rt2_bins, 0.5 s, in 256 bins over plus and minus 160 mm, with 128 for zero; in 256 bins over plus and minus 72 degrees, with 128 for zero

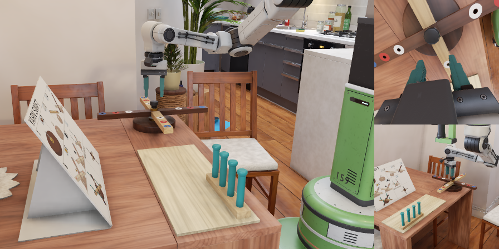R 667 -326 148, 0 -1 -100, -95 31 -1, 46. Base. Camera 1037 975 485, -34 -88 -32, -93 36 2

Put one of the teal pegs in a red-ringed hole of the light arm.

0 144 217 131 128 128 165 145 128 128 128
